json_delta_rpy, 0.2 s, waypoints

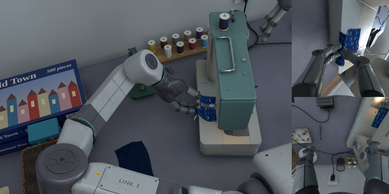R 579 -126 281, 0 0 -100, 0 100 0, 126, tips 0 -75 146, 12 74 147, -12 74 147. L 541 167 96, -20 -58 -79, -26 -74 62, 0, tips 0 7 146, 12 -5 147, -12 -6 147. Camera -62 419 947, 63 -11 -77, -28 -95 -9

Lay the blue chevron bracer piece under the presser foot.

{"right": {"position": {"x": 0.1, "y": 0.4, "z": -0.1}}, "left": {"position": {"x": 0.1, "y": 0.3, "z": 0.2}, "rotation": {"roll": -0.1, "pitch": 0.0, "yaw": 0.0}, "thumb": {"thumb_x": 0.0, "thumb_y": -10.9, "thumb_z": -4.9}, "index": {"index_x": 0.0, "index_y": 7.9, "index_z": -3.8}, "middle": {"middle_x": 0.0, "middle_y": 8.6, "middle_z": -3.8}}}
